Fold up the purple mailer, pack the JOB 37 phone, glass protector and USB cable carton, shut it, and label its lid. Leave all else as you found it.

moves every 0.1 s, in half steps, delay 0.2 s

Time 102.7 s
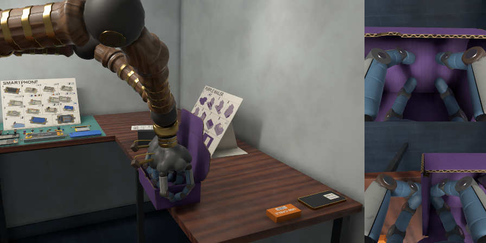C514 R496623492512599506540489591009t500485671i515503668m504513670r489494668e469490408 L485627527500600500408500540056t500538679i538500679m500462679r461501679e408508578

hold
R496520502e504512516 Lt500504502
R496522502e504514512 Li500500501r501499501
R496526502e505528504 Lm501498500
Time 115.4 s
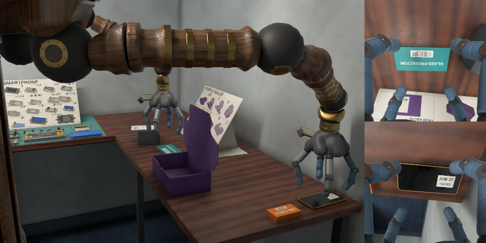C514 R618616503500600500596500471119t500431679i570500679m500570679r430500678e550506434 L478603621500600501405500531123t500572679i571500679m500429679r429500679e388478628

R500510500501502497500e499512521
hold
hold
hold
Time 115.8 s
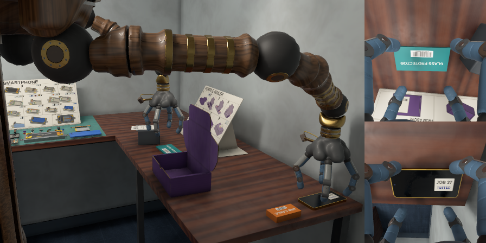C514 R618620504500600500594500466119t500431679i570500679m500570679r430500678e550508436 L479603621500600501405500531123t500572679i571500679m500429679r429500679e388478628

R499506498
R499512498
R497518499
R497522499
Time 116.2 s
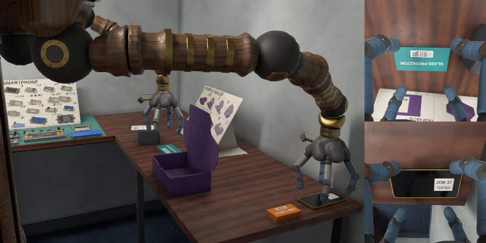C514 R618621504500600500594500466119t500431679i570500679m500570679r430500678e550509436 L478603621500600501405500531123t500572679i571500679m500429679r429500679e388478628

R497524499
R499520498
R497514499
R497510499
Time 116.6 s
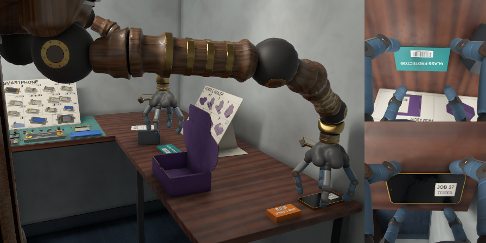C514 R619626504500600500594500466119t500431679i570500679m500570679r430500678e549513437 L478603621500600501405500531123t500572679i571500679m500429679r429500679e388478628

hold
hold
hold
Rt500506500i494500500m500494500r506500501
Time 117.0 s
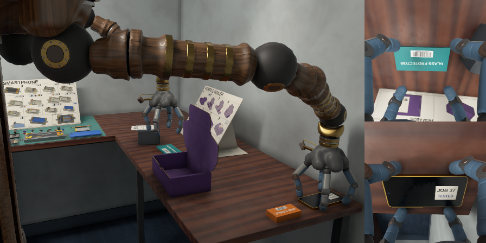C514 R619627504500600500594500466119t500431679i569500679m500570679r430500678e549514437 L478603621500600501405500531123t500572679i571500679m500429679r429500679e388478628

Rt500511500i489500500m500489500r511500500
Rt500512500i488500500m500488500r512500500
Rt500512500i488500500m500501500r512500500
Rt500501500i499500500m500499500r502500500
Rt500511497i485500497m501482497r517499497
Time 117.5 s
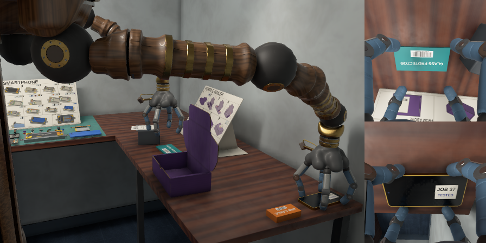C514 R619627504500600500594500466103t500440679i562500679m500563679r436501679e549514437 L478603621500600501405500531123t500572679i571500679m500429679r429500679e388478628

Rt500521493i471501491m501464490r533497491
R497504499500500500500t500530490i460502486m501456485r544497485
R496504497t500528490i467506488m505463487r538494487
Rt500521493i470506489m506469489r532494489
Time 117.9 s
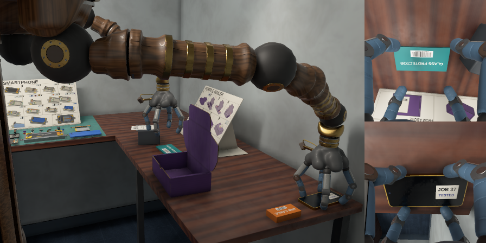C514 R619627504500600500594500466088t500446678i553495677m495554677r444505677e549514438 L478603621500600501405500531123t500572679i571500679m500429679r429500679e388478628

Rt500521492i470507488m507469488r533493488
Ri469507488
hold
hold
hold
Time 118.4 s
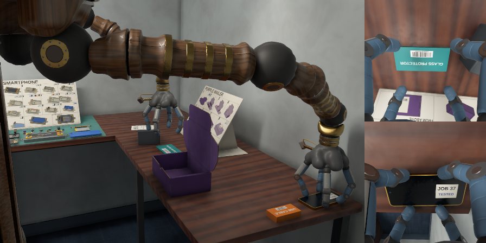C514 R619627504500600500594500466083t500449677i549492676m492551677r447508677e549514438 L478603621500600500405500531123t500572679i571500679m500429679r429500679e389478628

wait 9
Rt500516495i478508492m508475492r526491492
Rt500513496i482508494m508480494r521491494
Rt500510497i486508495m508483495r518491495
Rt500509498i488508497m508486496r515491496
Rt500507498i490508497m508487497r513491497
Ri491508497m508489497r512492497
Rt500506499i492508498m508490498r511492498
Ri493508498r510492498
Rt500505499i494508498m508491498
R496500497r509492498
R496492497m508492498
R499480498i494508499
R499468498t500505499e500484509
R496468497
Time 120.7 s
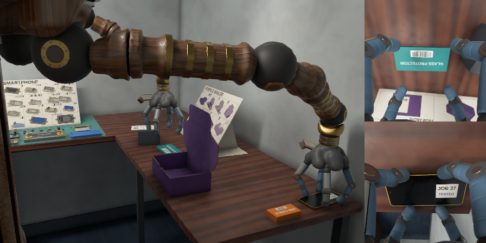C514 R619626504500600500594500466083t500449677i549492676m493551677r447508677e549513437 L479603621500600500405500531123t500572679i571500679m500429679r429500679e388478628

R496474497
R497486499
hold
hold
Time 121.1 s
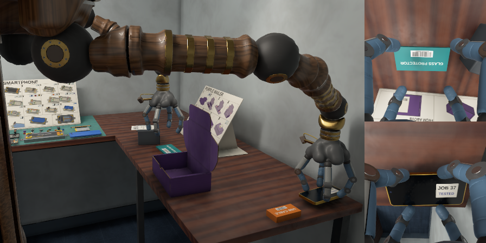C514 R619620504500600500594500466083t500449677i550492677m493551677r448508677e550508436 L478603621500600501405500531123t500572679i571500679m500429679r429500679e388478628

R497496499
hold
hold
hold
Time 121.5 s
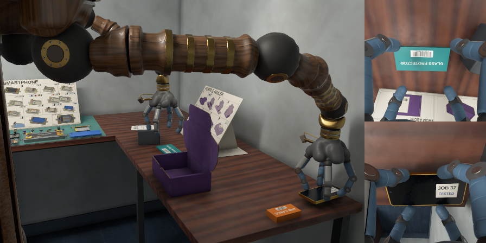C514 R619620504500600500594500466083t500449677i550492677m493551677r448508677e550508436 L479603621500600500405500531123t500572679i571500679m500429679r429500679e388478628

hold
R497496499
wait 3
R477488487500494500500
R452476473500488500500
R431466462500482500500e502444438
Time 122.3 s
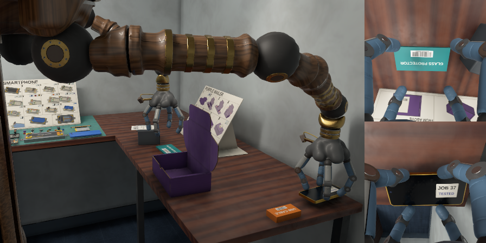C514 R618620504500600500594500467083t500449677i550492677m493551677r448508677e550507434 L479603621500600500405500531123t500572679i571500679m500429679r429500679e388478628

R414464457500478500500e497436434
R406464454501478502500e494442431
R404466455501478502500e490446438
R405470457499478503500e488452446
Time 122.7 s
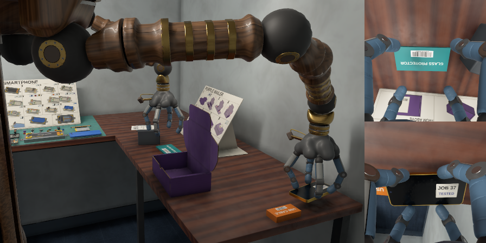C514 R602614496501600500598499481083t500449677i550492677m493551677r448508677e549491417 L478603621500600500405500531123t500572679i571500679m500429679r429500679e388478628

R404474458499478503500
R400478460499476503500e487486437
R399478462499476503500
R398480465499478503500
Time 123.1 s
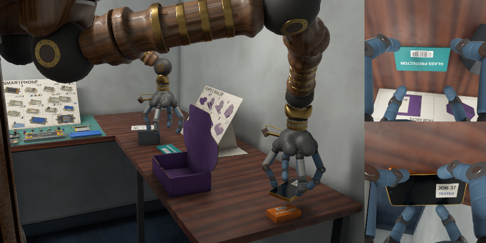C514 R581608487501600500600499498083t500449677i550492677m493551677r448508677e545481402 L478603621500600500405500531123t500572679i571500679m500429679r429500679e389478628

R396482469499478503500e487492453
R393486472499476503500e489508454
R395488476501476502500e490502467
R395488480501474502500e491488487
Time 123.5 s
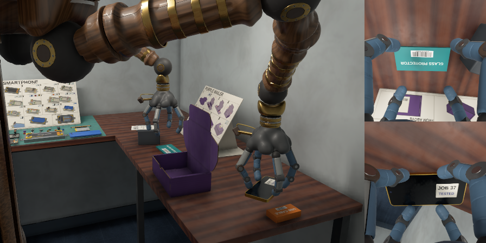C514 R558604479501600500599499516083t500449677i550492677m493551677r448508677e542478391 L478603621500600500405500531123t500572679i571500679m500429679r429500679e389478628

R392488488499474503500e496486500
R390492496499472503500e504514498
R392494504498472501500e512536505
R397494518498470501500
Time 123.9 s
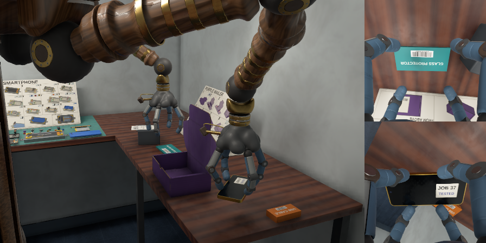C514 R535602476501600500594499535083t500449677i550492677m493551677r448508677e540476388 L478603621500600501405500531123t500572679i571500679m500429679r429500679e389478628

R399494532499468503500
R405496547499468503500e525516579
R414498560501468502500e524518598
R427498576500468500500e524518611
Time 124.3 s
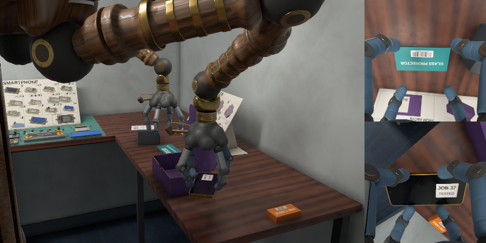C514 R513601481500600500583500557083t500449677i550492677m493551677r448508677e545481399 L479603621500600501405500531123t500572679i571500679m500429679r429500679e389478628

R441498587500470500500e517520620
R454498594501472502500e507520618
R468498598501474502500e501518610
R478496601501474502500e496518601
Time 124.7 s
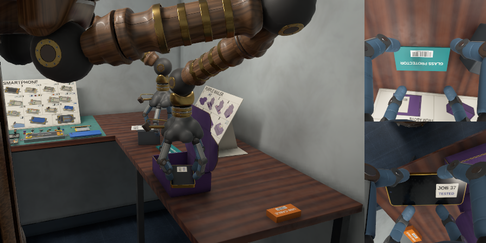C514 R498601499501600500567500575083t500449677i550492677m493551677r448508677e548484424 L478603621500600501405500531123t500572679i571500679m500429679r429500679e389478628

R486496604501476502500e490520598
R494498602502480499500e489522587
R502496598502482499500e485518580
R503496584502484499500e485514566
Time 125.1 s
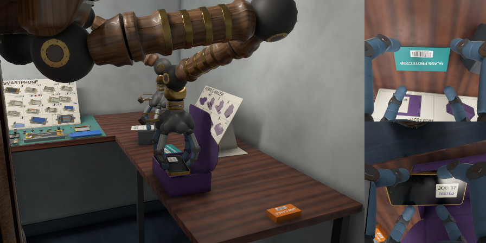C514 R494601522500600499551501586083t500449677i550492677m493551677r448508677e546488446 L478603621500600501405500531123t500572679i571500679m500429679r429500679e389478628

R503496562503488501500e488516547
R502496530
R503496505502498499500
R502498495
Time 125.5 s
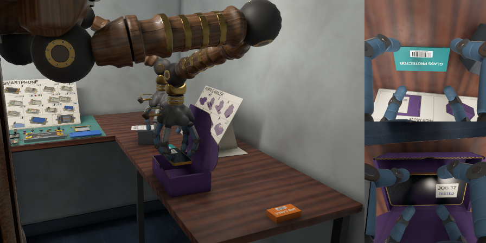C514 R495601540499600499542501591083t500449677i550492677m493551677r448508677e544490457 L478603621500600500405500531123t500572679i571500679m500429679r429500679e389478628

R500498496502500499500
R501500497
R504508498
R507518501
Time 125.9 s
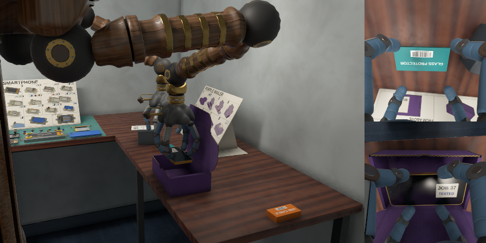C514 R495601540500600500541500591083t500449677i550492677m493551677r448508677e544490457 L478603621500600500405500531123t500572679i571500679m500429679r429500679e389478628

R510530502
R510536502
R506540499e501528506
R504544498e498526513
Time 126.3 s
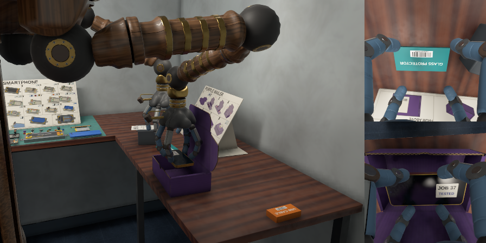C514 R497606540500600499541501591083t500449677i550492677m493551677r448508677e544495458 L478603621500600500405500531123t500572679i571500679m500429679r429500679e389478628

R502544499e498530513
R501542497e498532510
R501538497e499528507
R501534497
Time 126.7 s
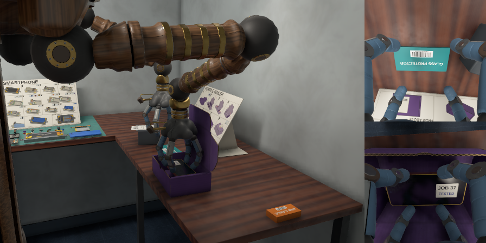C514 R498617541500600499541501591083t500449677i550492677m493551677r448508677e544501460 L478603621500600500405500531123t500572679i571500679m500429679r429500679e388478628

R501526497
R498518496
R498512496
R501508497
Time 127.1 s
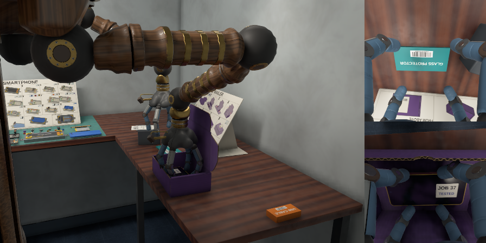C514 R498624541500600499541501591083t500449677i550492677m493551677r448508677e544506461 L478603621500600500405500531123t500572679i571500679m500429679r429500679e389478628

hold
hold
Rt500504498i494507498m504493498r507493498
Rt500500499i499507500m504498500r503493500
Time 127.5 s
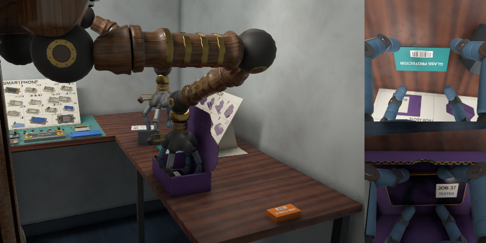C514 R498625541500600499541501591083t500449677i550492677m493551677r448508677e544506461 L478603621500600500405500531123t500572679i571500679m500429679r429500679e389478628

Rt500492501i508507501m504507501r494493501
Rt500487502i515507502m504514502r488493502
Rt500486502i515504502m504515502r487496502
Ri512504501m504510501r488495501
R499500498t500497500i508504500m503503500r494497500
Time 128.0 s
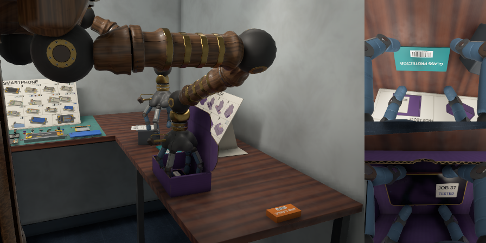C514 R498626541500600500541500591107t500436679i562498679m497563679r438502679e544507461 L478603621500600500405500531123t500572679i571500679m500429679r429500679e389478628

Ri506503500m502501500r496497500
Rt500501500
Rr499500500
Ri501499500
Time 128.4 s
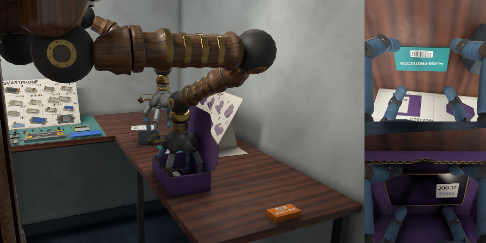C514 R498626541500600500542500591112t500434679i569502679m501566679r432498679e544507461 L478603621500600500405500531123t500572679i571500679m500429679r429500679e389478628

R498496496i500499500m499500500r500501500
R498492496r501501500
R499482498i499499500r502501500
R499470498t500503500i498499500m500497500r503501500
R498452496t500505500i495499500m500495500r505501500e503470492
R497438495t500505500i495499500m500495500r505500500e501460493
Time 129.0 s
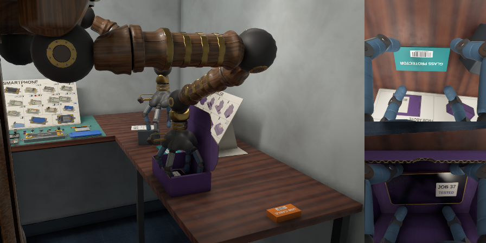C514 R498623541500600500542500591112t500434679i569501679m500566679r433499679e544505460 L478603621500600500405500531123t500572679i571500679m500429679r429500679e389478628

R495438496i495499500m500496500r505500500e502462490
R495448496t500502500i495500500r504500500e498472496
R499470498t500503499i495500499m500495499r505500499
R499490498t500509499i488500498m500488498r512500498
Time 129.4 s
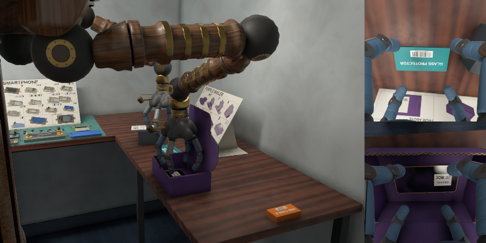C514 R497611540500600500541500591102t500439679i563500679m500561679r438500679e544496458 L478603621500600500405500531123t500572679i571500679m500429679r429500679e389478628

Rt500499500i499500500m500501500r500500499
Rt500497501m500504501r497500501
hold
hold
